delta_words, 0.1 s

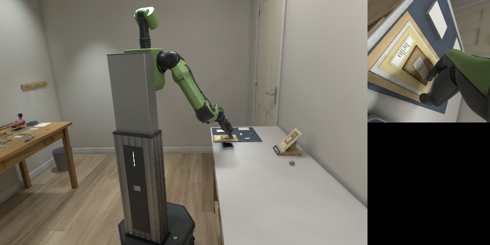R 303 537 1505, 47 79 -40, 33 26 91, 20, tips 15 22 125, 15 71 125, 6 43 74, -10 41 66. Base. Camera 561, -1 27 96, 100 4 0

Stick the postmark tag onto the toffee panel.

R left 4 down 2 tipaway 0 open 1t500500500i500501500m500500500r500500499 B500500500
